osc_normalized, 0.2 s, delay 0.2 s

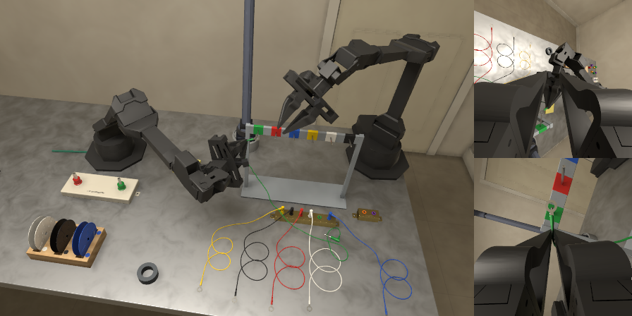R 271 -6 249, -91 42 -4, 19 31 -93, 2. L 360 87 378, 41 -66 -63, -15 -73 66, 16. Camera 993 6 889, -72 -3 -70, -4 100 0

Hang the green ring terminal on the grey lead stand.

[-0.018, 0.000, -0.005, 0.000, 0.000, 0.000, 1.00, 0.000, 0.000, 0.002, 0.000, 0.000, 0.000, 0.51]
